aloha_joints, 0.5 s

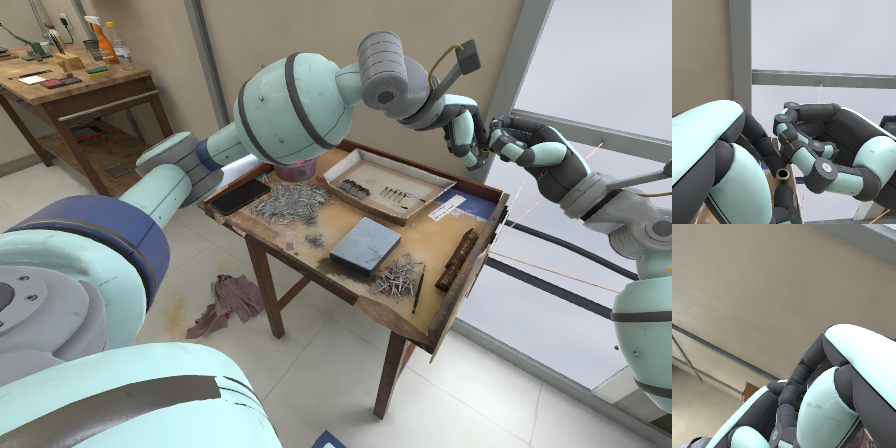R joints 46 10 -38 91 -81 32 -135, 563 124 334, -34 91 22, 94 34 5, 0, tips 17 38 106, 19 51 108, 6 44 64, -10 42 57. L joints 68 48 -49 119 57 -72 85, 567 113 281, 13 -61 -78, -99 -16 -4, 1, tips 17 -34 106, 19 -56 108, 7 -45 64, -10 -42 58. Torso joints 317. Camera 115 50 519, 59 45 -67, 60 -80 -1
[1.182, 0.836, -0.864, 2.083, 1.003, -1.265, 1.477, 0.01, 0.017, -0.034, 0.106, 0.019, -0.056, 0.108, 0.007, -0.045, 0.064, -0.010, -0.042, 0.058, 0.806, 0.179, -0.657, 1.595, -1.408, 0.557, -2.355, 0.00, 0.017, 0.038, 0.106, 0.019, 0.051, 0.108, 0.006, 0.044, 0.064, -0.010, 0.042, 0.057, 0.317]

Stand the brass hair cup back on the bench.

[1.181, 0.836, -0.863, 2.083, 1.004, -1.265, 1.477, 0.00, 0.018, -0.037, 0.105, 0.019, -0.053, 0.106, 0.007, -0.045, 0.064, -0.010, -0.042, 0.058, 0.783, 0.174, -0.652, 1.600, -1.398, 0.545, -2.354, 0.00, 0.017, 0.042, 0.105, 0.020, 0.047, 0.105, 0.006, 0.045, 0.064, -0.010, 0.041, 0.058, 0.317]
